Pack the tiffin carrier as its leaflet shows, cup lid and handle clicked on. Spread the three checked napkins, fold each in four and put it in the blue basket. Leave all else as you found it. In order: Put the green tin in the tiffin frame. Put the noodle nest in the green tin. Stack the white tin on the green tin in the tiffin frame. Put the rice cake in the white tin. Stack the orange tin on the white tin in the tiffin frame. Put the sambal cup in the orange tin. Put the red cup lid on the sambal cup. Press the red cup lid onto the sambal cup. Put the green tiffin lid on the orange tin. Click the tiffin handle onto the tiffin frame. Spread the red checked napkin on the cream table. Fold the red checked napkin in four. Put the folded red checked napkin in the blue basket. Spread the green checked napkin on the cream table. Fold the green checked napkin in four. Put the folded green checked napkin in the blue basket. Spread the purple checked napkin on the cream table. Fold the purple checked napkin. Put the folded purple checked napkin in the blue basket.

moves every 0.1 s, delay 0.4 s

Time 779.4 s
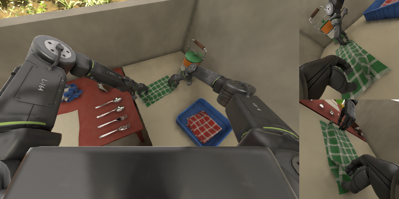C560 R540656373499600500405499530019t513521604i520552605m505554605r492534554l483533549e576582303 L484653349501600500418501442029t513481604i520439605m505440605r492466556l482467550e424551314 E500560

hold
hold
L501499498
L502499497
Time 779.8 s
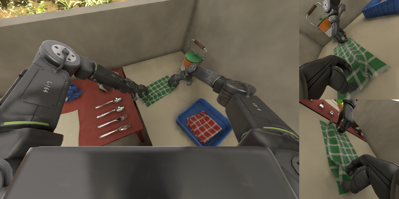C560 R540656373499600500405499530019t513521604i520552605m505554605r492534554l483533549e576582303 L484656349501600500418501442029t513481604i520439605m505440605r492466556l482467550e424553314 E500560

L503499495
L504499493
L505499492
L505499491
L505500492
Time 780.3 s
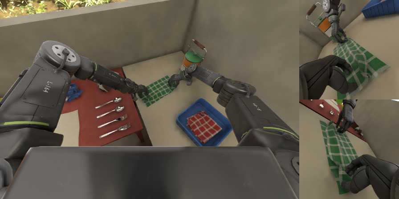C560 R540656373499600500405499530019t513521604i520552605m505554605r492534554l483533549e576582303 L484656349501600500418501442029t513481604i520439605m505440605r492466556l482467550e425553314 E500560

L505500492
L505500491
L505499492e505497501
L505499492e508498502
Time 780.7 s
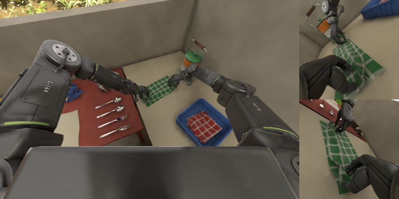C560 R540656373499600500405499530019t513521604i520552605m505554605r492534554l483533549e576582303 L486656347501600500418501442029t513481604i520439605m505440605r492466556l482467550e425553315 E500560

L505499492e505497501
L505500491
L504499492
L504500493
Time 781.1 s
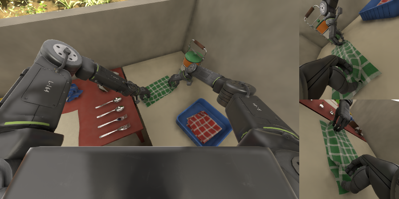C560 R540656373499600500405499530019t513521604i520552605m505554605r492534554l483533549e576582303 L488656344501600500418501442029t513481604i520439605m505440605r492466556l482467550e427552315 E500560

L503499494
hold
hold
L500500499
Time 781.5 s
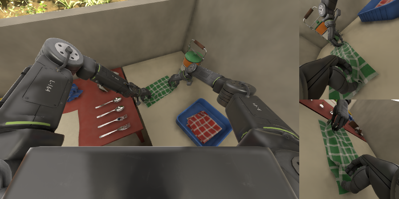C560 R540656373499600500405499530019t513521604i520552605m505554605r492534554l483533549e576581303 L489655342501600500418501442029t513481604i520439605m505440605r492466556l482467550e428552315 E500560

hold
hold
hold
L498496502
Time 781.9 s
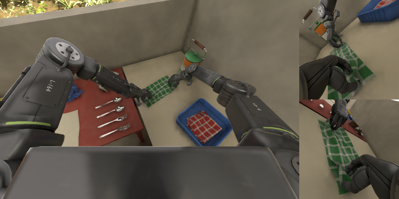C560 R540656373499600500405499530019t513521604i520552605m505554605r492534554l483533549e576581303 L490656341501600500418501442029t513481604i520439605m505440605r492466556l482467550e428552315 E500560

L497492504500499500500t500504500i500497500m500497500
L496487505500496500500
L497485505500492500500m500497500
L499485502500486500500
L500486500500482501500e503488500
L501487498500480501500e501493500
L501487498500479501500e499498500
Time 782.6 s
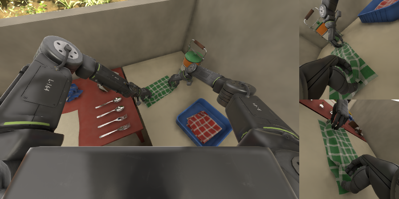C560 R540656373499600500405499530019t513521604i520552605m505554605r492534554l483533549e576581303 L489652342501600500421501439035t513485604i520437605m505437605r492466556l482467550e428548315 E500560

Re494500502 L501488497500479501500e497500499
L501489496500479500500t500501500i500499500m500499500e495505499
L501492497500479500500e494511499
L501494497500479500500e494515499
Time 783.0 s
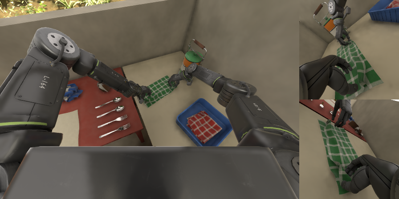C560 R540656373499600500405499530019t513521604i520552605m505554605r492534554l483533549e576581303 L489648343501600500434501425036t513485604i520436605m505436605r492466556l482467550e428545315 E500560

L501498497500478500500e495519499
L501500497500478500500
L501501497500479500500
L501501497500479500500
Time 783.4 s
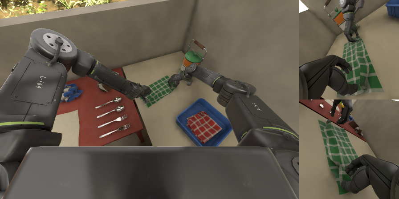C560 R540656373499600500405499530019t513521604i520552605m505553605r492534554l483533549e576581303 L489645342500600500454500411038t513486604i520436605m505435605r492466556l482467550e426547315 E500560

L501502497500479501500
L501501497500479501500
L501501497500478500500
L501501497501478500500e513511501
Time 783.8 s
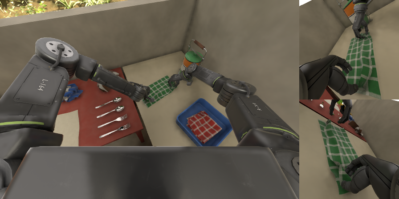C560 R540656373499600500405499530019t513521604i520552605m505553605r492534554l483533549e576581303 L490645341500600500478500403038t513486604i520436605m505435605r492466556l482467550e426553315 E500560

L501501497501478500500
L501501497500480500500
L501501497500483500500
L501501498500486500500e512504501
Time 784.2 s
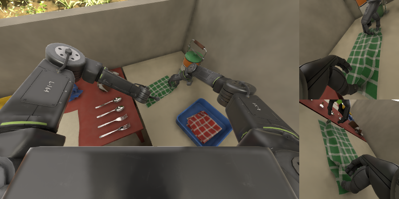C560 R540656373499600500405499530019t513521604i520552605m505553605r492534554l483533549e576581303 L490645340500600500506500400038t513486604i520436605m505435605r492466556l482467550e430557315 E500560

hold
hold
hold
hold
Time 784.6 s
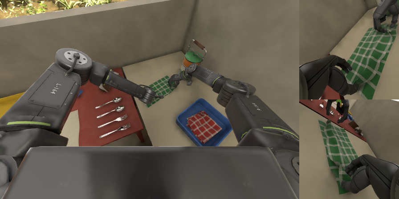C560 R540656373499600500405499530019t513521604i520552605m505553605r492534554l483533549e576581303 L490646340500600500525500403038t513486604i520436605m505435605r492466556l482467550e434560315 E500560

hold
hold
hold
L499500499
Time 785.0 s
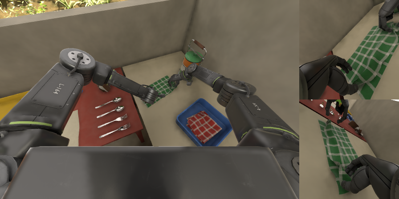C560 R540656373499600500405499530019t513521604i520552605m505553605r492534554l483533549e576581303 L491646340500600500530500405038t513486604i520436605m505435605r492466556l482467550e435560316 E500560

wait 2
L499502500
L499505501
L498509501
L498511501
L498513502
L499513502
L499512502
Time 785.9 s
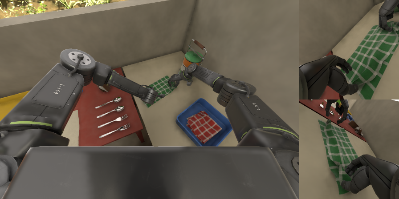C560 R540656373499600500405499530019t513521604i520552605m505553605r492534554l483533549e576581303 L490648340500600500530500405038t513486604i520436605m505435605r492466556l482467550e435561315 E500560

L499510501
hold
hold
hold
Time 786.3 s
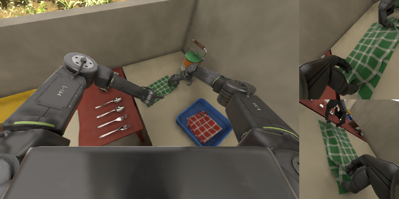C560 R540656373499600500405499530019t513521604i520552605m505553605r492534554l483533549e576581303 L490652341500600500530500405038t513486604i520436605m505435605r492466556l482467550e436564315 E500560

hold
Lt500497500i500503500m500503500
Lt500495500i500505500m500505500
Li500505500
Lt500499500i500501500m500501500
Lt500495499i500502499m500502499r500500499l501500499
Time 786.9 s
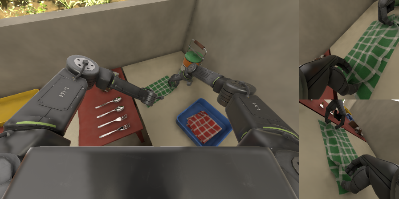C560 R540656373499600500405499530019t513521604i520552605m505553605r492534554l483533549e576581303 L490654341500600500530500405038t513486604i520436605m505435605r492466556l482467550e436565315 E500560

Lt500499500i500501500m500502500
Lt500498500
Lt500494499i499504500m500503499r500500498l500500499
Lt500500501i500501500m500501500r500500501l500500501
Lt500497500i500504500m500504500r500500501l500500501
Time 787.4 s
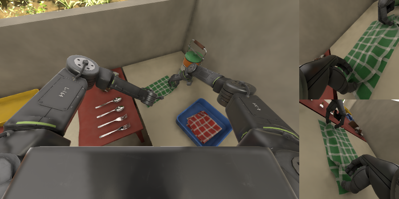C560 R540656373499600500405499530019t513521604i520552605m505553605r492534554l483533549e576581303 L490654341500600500530500405026t513480604i520441605m505441605r492466555l482467550e436565315 E500560

Lt500498501i500504500m500503501
Lt500496500i500504500m500504500
Li500501500m500501500
Lt500499500i500501500m500502500
Lt500497500i500501500
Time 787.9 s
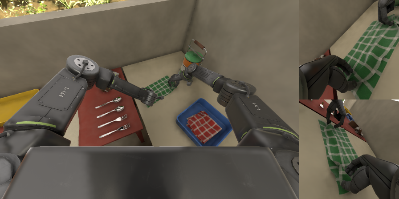C560 R540656373499600500405499530019t513521604i520552605m505553605r492534554l483533549e576581303 L490653341500600500530500405021t513477604i520444605m505444605r492466556l482467550e436565315 E500560

Lt500492498i500504499m500504499r500500498l500500498
Lt500496500i500504500m500504500r500500499l500501500
Lt500497500m500504500r500500501
Lt500499501i500503501m500504501r500500501l500500501
Lt500497500i500504500m500504500
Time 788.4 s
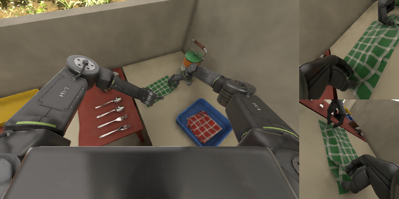C560 R540656373499600500405499530019t513521604i520552605m505553605r492534554l483533549e576581303 L490653341500600500530500405013t513473604i520448605m505447605r492466556l482467550e436565315 E500560

Lt500497500i500505500m500505500
Lt500496500i500506500m500505500
Li500505500m500505500
Lt500495500i500507499m500506500
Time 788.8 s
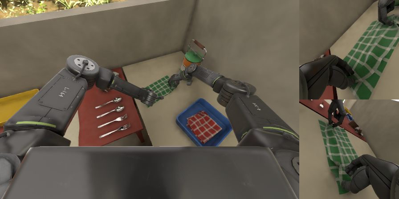C560 R540656373499600500405499530019t513521604i520552605m505553605r492534554l483533549e576581303 L490653341500600500530500405004t513469604i520452606m505452605r492466556l482468550e436565315 E500560

Lt500493499m500506499
Lt500493499i499504499m500503499
Lt501489496i498505498m499506496r500500499l500500499
Lt501483494i497508497m499509495r500500497l501500498
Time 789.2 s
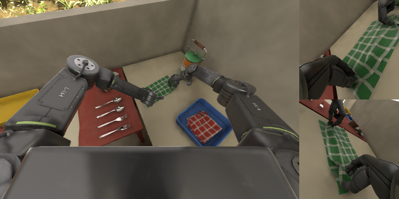C560 R540656373499600500405499530019t513521604i520552605m505553605r492534554l483533549e576581303 L490653341500600500530500405000t513468605i520456606m505457606r492466556l482467550e436565315 E500560

Lt502480492i496510496m499511494
Ll501500498
Lr500500498l501500498
Lr500500498
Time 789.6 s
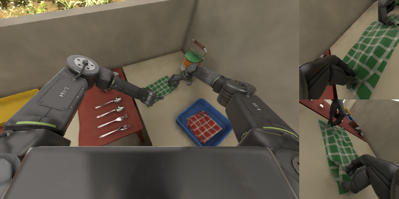C560 R540656373499600500405499530019t513521604i520552605m505553605r492534554l483533549e576581303 L490653341500600500530500405000t512468606i521459605m506457607r492466554l482467549e436565315 E500560

Lr500500498l500500498
Lr500500498l500500498
Lr500500498
Lr500500498l500500498
Lr500499498l500499498
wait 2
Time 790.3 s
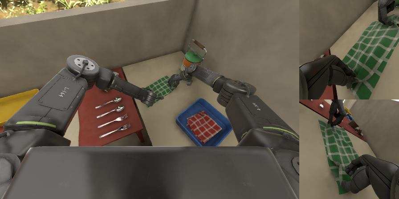C560 R540656373499600500405499530019t513521604i520552605m505553605r492534554l483533549e576581303 L490653341500600500530500405000t512468606i520459605m507458607r492467550l482467545e436565315 E500560

L500498499r499499499l500499499
L500496499
L500492498
L500490497r500499499l500499500
L501489496
L501489496
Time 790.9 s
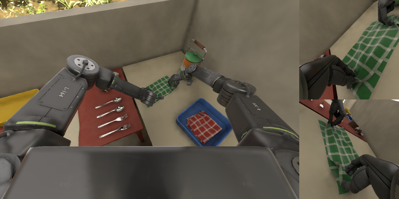C560 R540656373499600500405499530019t513521604i520552605m505553605r492534554l483533549e576581303 L490653341500600500530500405000t512468606i520459605m507458607r491465548l482466543e436565315 E500560

L502491494r500499500
L503493492
L503495492
L503496493
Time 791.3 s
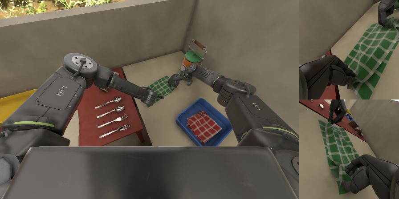C560 R540656373499600500405499530019t513521604i520553605m505553605r492534554l483533549e576581303 L490650340500600500530500405000t512468606i520459605m507458607r491464547l482465543e435563315 E500560

hold
L500498497
hold
L499499499
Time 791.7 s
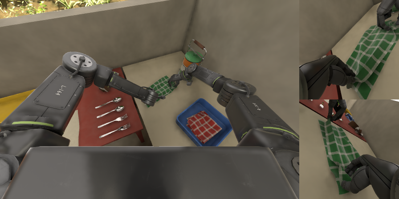C560 R540656373499600500405499530019t513521604i520553605m505554605r492534554l483533549e576581303 L491648338500600500530500405000t513468606i520459605m507458607r492464547l482465543e435562315 E500560

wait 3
L499501499
L500502498
L500504498e505502500
L501506497e506502500
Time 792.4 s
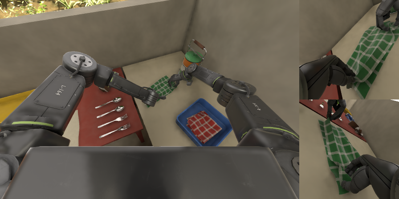C560 R540656373499600500405499530019t513521604i520553605m505554605r492534554l483533549e576581303 L492647337500600500530500405000t513468606i520459605m507458607r492464547l482465543e435562315 E500560

L501507497
L501507497
L501507498
L500507499
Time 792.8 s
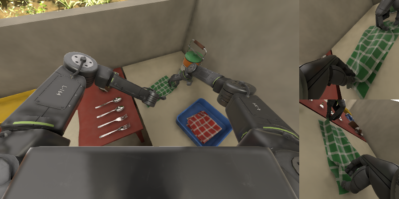C560 R540656373499600500405499530019t513521604i520553605m505554605r492534554l483533549e576581303 L492649337500600500530500405000t513468606i520459605m507458607r492464547l482465543e436563315 E500560

L500507500
L498506502
L497505503
L496504505
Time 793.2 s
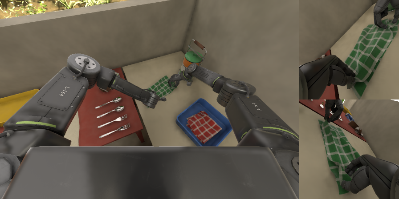C560 R540656373499600500405499530019t513521604i520553605m505554605r492534554l483533549e576581303 L492651337500600500530500405000t513468606i520459605m507458607r492464547l482465543e438564315 E500560

L496504505
L497504505
L497504505
L496504505
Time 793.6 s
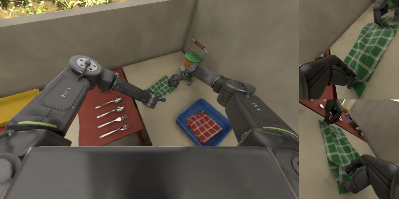C560 R540656373499600500405499530019t513521604i520553605m505554605r492534554l483533549e576581303 L492653338500600500530500405000t513468606i520459605m507458607r492464547l482465543e437566315 E500560

L496503504
L497503503
hold
hold
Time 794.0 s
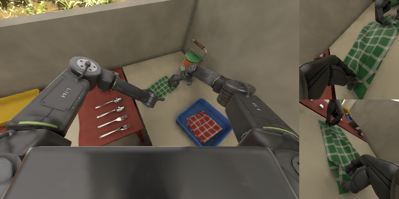C560 R540656373499600500405499530019t513521604i520553605m505554605r492534554l483533549e576581303 L491655340500600500530500405000t513468606i520459605m507458607r492464547l482465543e437566315 E500560

hold
L500500498
L501500497t501484494i498507497m497508495r500500501l500500501
L501501496t501495498i500498500m499499498r500502503l501502504
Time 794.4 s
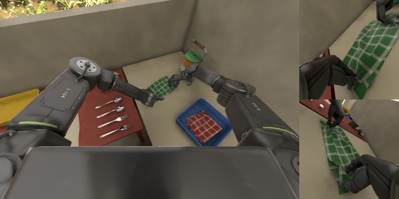C560 R540656373499600500405499530019t513521604i520553605m505554605r492534554l483533549e576581303 L490656341500600500530500405000t513468606i520459605m507458607r492464547l482465543e436567314 E500560

L501501496t500496499i500498500m499499499r500501505
L501501495t501503499i500491500m500493499r500501504l501502506
L501500495t501498499i501492501m500498499l500501504
L501500495t501504498i500488498m500493499r500500502
L501500496t500501500i500497500m500498500
L501500496t500507500i500495500m500494500r500500502
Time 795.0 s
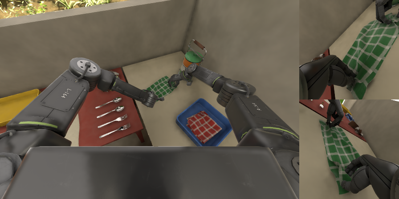C560 R540656373499600500405499530019t513521604i520553605m505554605r492534554l483533549e576581303 L491656340500600500530500405000t512468605i520459605m506456606r492465551l482466546e437567314 E500560

L501500496t500511500i500492500m500490500
Lt500511500i500491500m500490500
Lt500508500r500501501
hold
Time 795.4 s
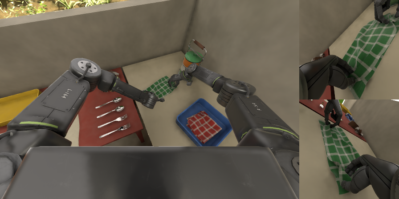C560 R540656373499600500405499530019t513521604i520553605m505554605r492534554l483533549e576581303 L491656338500600500530500405008t513470604i520449605m505450605r492465553l482467550e437568314 E500560

Lm500499500
hold
hold
hold
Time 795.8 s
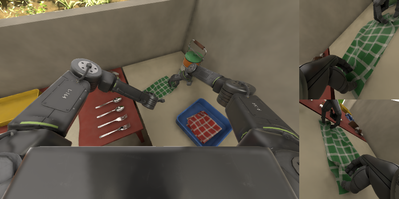C560 R540656373499600500405499530019t513521604i520553605m505554605r492534554l483533549e576581303 L491656337500600500530500405028t512481604i520440605m505440605r492466555l482467550e437568314 E500560

L499497500
L499495500
L499492500e501492502
L499490501500499500500t500502500i500498500m500498500
L499491503
L498493506500498500500
L496497508500497500500
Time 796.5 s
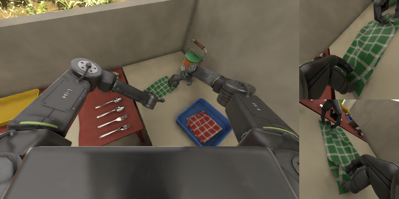C560 R540656373499600500405499530019t513521604i520553605m505554605r492534554l483533549e576581303 L491655338500600500530500405030t512482604i520440605m505440605r492466555l482467550e437567314 E500560

L495501509501497501500
L496505506
L498509503
L499509500500499500500
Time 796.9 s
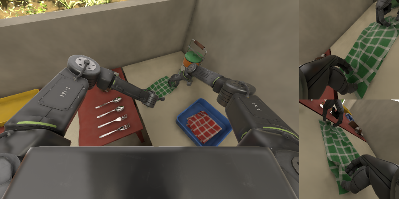C560 R540656373499600500405499530019t513521604i520553605m505554605r492534554l483533549e576581303 L491653339500600500531500405033t512483604i520438605m505438605r492466555l482467550e437565315 E500560

L500508500
hold
hold
hold
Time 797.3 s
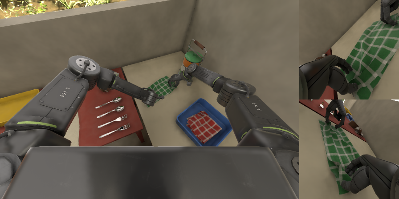C560 R540656373499600500405499530019t513521604i520553605m505553605r492534554l483533549e576581303 L490654341499600501533501406033t512484604i520438605m505438605r492466555l482467550e437566315 E500560

hold
hold
L499500499
L499501499
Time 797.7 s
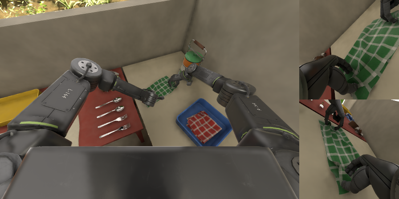C560 R540656373499600500405499530019t513521604i520553605m505553605r492534554l483533549e576581303 L490656341499600501534501406033t512484604i520438605m505438605r492466555l482467550e437567314 E500560

L499502499
L500503499
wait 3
L499501500t501501501
hold
hold
L500501499
hold
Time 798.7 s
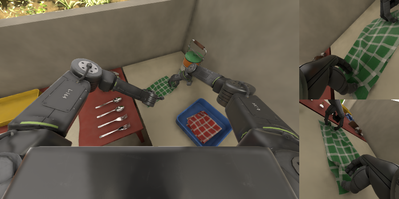C560 R540656373499600500405499530019t513521604i520553605m505554605r492534554l483533549e576581303 L490656341499600501534501406033t512483605i520438605m505438605r492466555l482467550e437568314 E500560

hold
L500501499500500500500
L499501500499500499500
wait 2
L500501499t502504500i500498500m500498500
L501501497
L501501496t501507499i500495500m500495500
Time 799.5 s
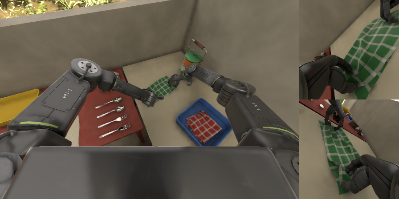C560 R540656373499600500405499530019t513521604i520553605m505553605r492534554l483533549e576581303 L490656341500600500534500406033t512483605i520438605m505438605r492466555l482467550e437568314 E500560

L501501495t501507499
L501501495t500508499i500495500m500495500
L501501496t500506500i500495500m500495501
L501501496t499504501i500493500m500494501
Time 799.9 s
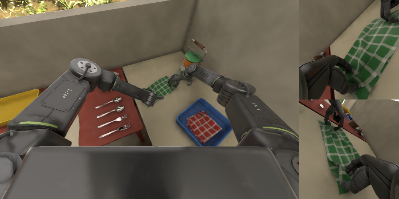C560 R540656373499600500405499530019t513521604i520553605m505553605r492534554l483533549e576581303 L490656341500600500534499406040t513487604i520435605m505435605r492466555l482467550e437568314 E500560

L501501496t499501501i500493500m500494501
L501501496t499502500i500493499m500492500
L501501496499500500500i500498500m500492500
L500501496t500503500
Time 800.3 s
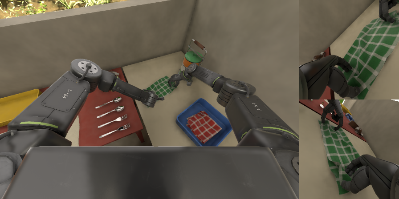C560 R540656373499600500405499530019t513521604i520553605m505554605r492534554l483533549e576581303 L490656340500600500534500406051t513494604i520430605m505430605r492466555l482467550e437568314 E500560

Lm500495500
Lt500501500i500501500
hold
L500501500m499499501
